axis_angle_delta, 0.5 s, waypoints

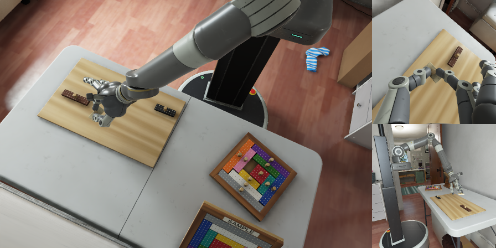R 494 -478 114, 10 -60 -80, -89 -42 21, 9, tips 0 -19 176, 30 110 167, 0 14 178, -30 111 168. Camera 880 -147 1015, -43 -2 -90, -26 96 10

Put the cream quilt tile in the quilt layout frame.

position: -0.1 19.8 0.0; rotation: -0.04 -0.79 -0.61 4.1; gripper: 0.0; thumb: 0.0 0.3 -0.1; index: 0.0 0.1 -0.1; middle: 0.0 -0.5 -0.1; ring: 0.0 0.0 0.0
